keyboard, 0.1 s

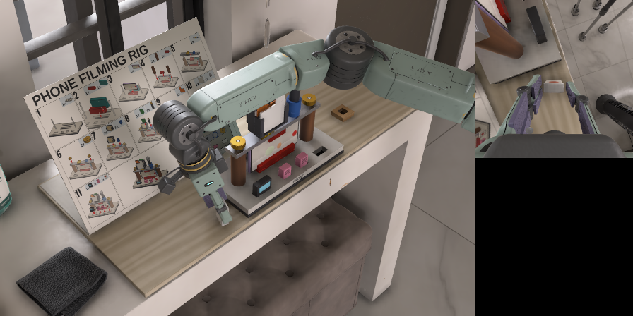R -37 983 926, 27 96 11, 39 0 -92, 44. Base. Camera 1039, 0 68 74, 100 0 0

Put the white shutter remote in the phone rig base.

> x17
